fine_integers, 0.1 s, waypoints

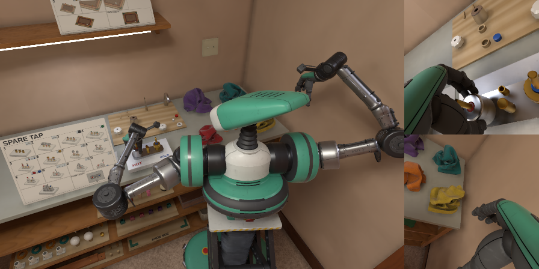R 301 -282 387, 0 0 -100, 100 0 0, 96, tips 15 -12 123, 21 106 124, 4 106 125, -13 107 122, -28 104 102. L 326 482 80, -1 1 -100, -82 -57 0, 41, tips 15 -17 125, 24 -72 126, 5 -74 126, -10 -43 56, -22 -41 51. Base. Camera -545 193 920, 75 -4 -66, -5 -100 0
30054,-28224,38689,22203,22204,-30,9600,1496,-1206,12306,2111,10566,12424,395,10633,12532,-1254,10669,12162,-2815,10436,10223,32596,48198,7974,-27803,14486,306,4065,1484,-1735,12486,2394,-7203,12558,548,-7395,12568,-992,-4272,5583,-2167,-4140,5110,0,0,0

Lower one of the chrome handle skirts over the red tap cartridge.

30147,-28297,38700,22221,22217,-3,9600,1492,-1200,12307,2112,10562,12425,393,10631,12533,-1256,10666,12164,-2816,10434,10224,32615,48212,10054,-27798,14489,307,4487,1493,-1469,12481,2394,-7403,12558,548,-7595,12568,-1002,-4294,5543,-2100,-4061,5183,0,-3,6
